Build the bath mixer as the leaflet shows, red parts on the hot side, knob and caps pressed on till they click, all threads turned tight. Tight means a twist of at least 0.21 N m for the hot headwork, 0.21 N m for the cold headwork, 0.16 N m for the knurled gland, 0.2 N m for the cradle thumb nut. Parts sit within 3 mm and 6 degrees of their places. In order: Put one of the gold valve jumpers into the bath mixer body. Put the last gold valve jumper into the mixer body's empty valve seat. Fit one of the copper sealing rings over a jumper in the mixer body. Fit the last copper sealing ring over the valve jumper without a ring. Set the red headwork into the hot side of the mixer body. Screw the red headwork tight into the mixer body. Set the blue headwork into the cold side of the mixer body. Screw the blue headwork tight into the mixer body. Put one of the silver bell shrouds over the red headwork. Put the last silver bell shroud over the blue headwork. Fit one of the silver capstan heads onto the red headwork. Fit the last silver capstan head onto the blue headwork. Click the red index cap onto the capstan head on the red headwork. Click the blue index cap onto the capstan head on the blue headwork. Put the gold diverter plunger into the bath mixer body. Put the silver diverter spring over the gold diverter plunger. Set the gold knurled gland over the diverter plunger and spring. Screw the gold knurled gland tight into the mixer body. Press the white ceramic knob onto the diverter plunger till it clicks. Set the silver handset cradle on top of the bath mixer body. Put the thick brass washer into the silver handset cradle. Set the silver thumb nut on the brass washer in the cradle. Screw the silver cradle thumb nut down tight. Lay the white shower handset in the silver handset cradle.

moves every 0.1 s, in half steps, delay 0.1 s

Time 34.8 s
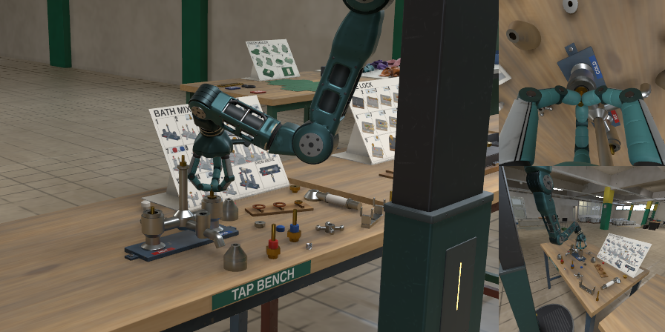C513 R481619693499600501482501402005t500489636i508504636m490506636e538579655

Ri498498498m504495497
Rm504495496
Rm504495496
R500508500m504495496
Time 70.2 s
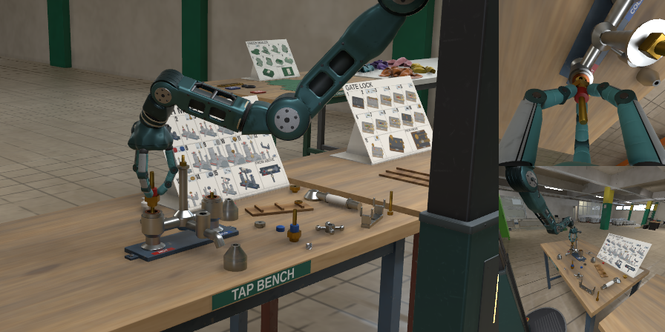C513 R448610662502600495569495428019t500483651i516509653m484509653e523564642

hold
R500500500
hold
hold
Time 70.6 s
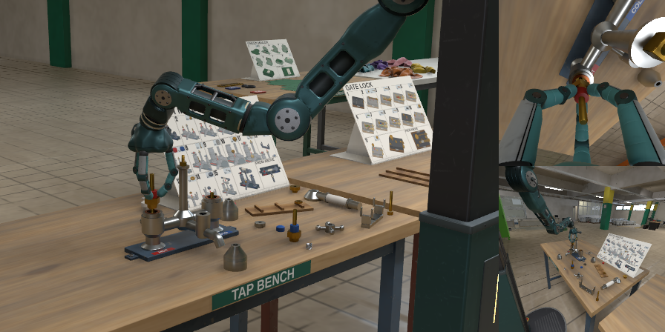C513 R448611662502600495569495428019t500483651i516509653m484509653e523564642

hold
R500506500
R500512500
R502516499
R502516499
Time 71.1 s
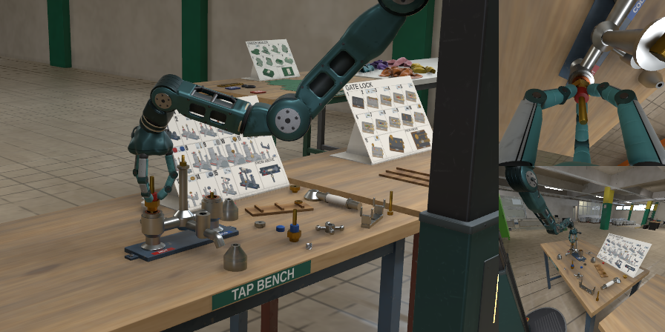C513 R448613662502600495569495428019t500483651i516509653m484509653e523564642

R500510500
hold
hold
hold
Rt500507496i487493492m514492491
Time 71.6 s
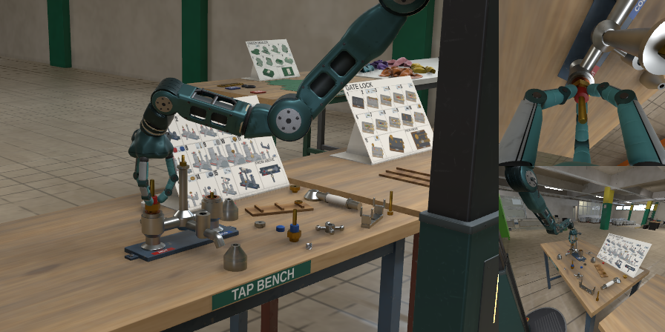C513 R448614662503600495569494428019t500483651i515509653m484509653e523564642

Rt500495500i501501498m500500497
Rt500486501i511506500m490506499
Rt500484502i513507501m488507500
Rt500488501i512507501m488507501
Rt500496500i506503500m494503500
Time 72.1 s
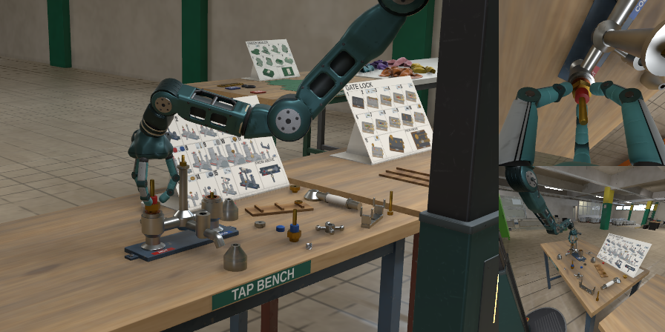C513 R448615662502600495569495428037t500472652i522513652m477513652e523564642

Rm499501500
hold
hold
R500502500
R502506499503500501500
